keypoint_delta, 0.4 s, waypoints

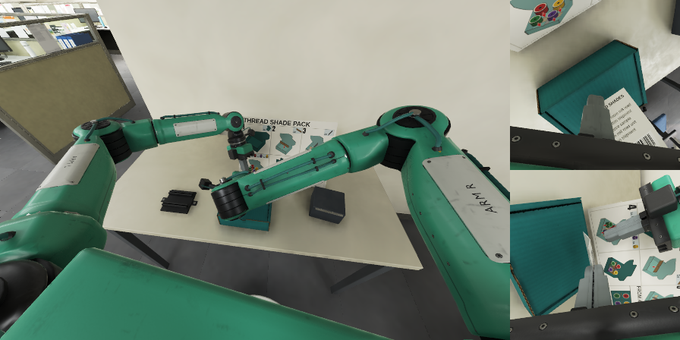R -32 461 362, 10 69 72, 9 -72 68, 0. L -36 514 474, 23 89 -39, 65 -44 -62, 0. Base. Head 14 46. Camera 650, 0 72 69, 100 0 0

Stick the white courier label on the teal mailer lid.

R497502501499502497500496503 L500499500503499497497503503 B500500500
